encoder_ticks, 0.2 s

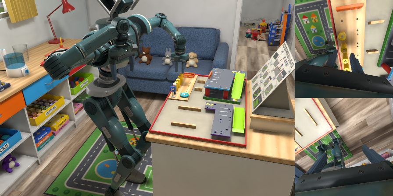R joints 139 86 -101 138 -58 112 -111, 239 -313 347, 0 -1 -100, -19 -98 1, 110. L joints 47 89 -66 134 -104 77 123, 287 341 118, 1 0 -100, 97 -24 1, 38. Torso joints 392. Base. Camera 812 -1291 800, -38 80 -46, 91 41 -3
3630,3025,894,3622,1386,3320,790,110,2588,3066,1293,3578,865,2920,3447,38,392,0,0,2048

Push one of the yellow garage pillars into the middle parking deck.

3630,3026,894,3623,1386,3320,790,110,2556,3046,1269,3553,824,2881,3443,38,392,0,0,2048
